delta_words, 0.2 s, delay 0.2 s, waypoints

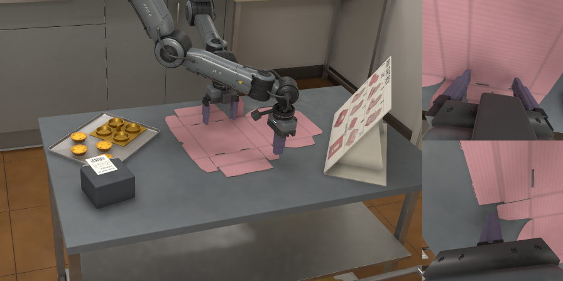R 274 959 1578, 1 100 0, -40 0 92, 0. L 91 968 1786, 0 100 0, -91 0 -41, 94. Base. Camera 1006, 3 51 86, 100 -6 0

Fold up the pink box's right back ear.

R down 25 open 1 L right 2 down 24 near 4 tipaway 0 B500500501
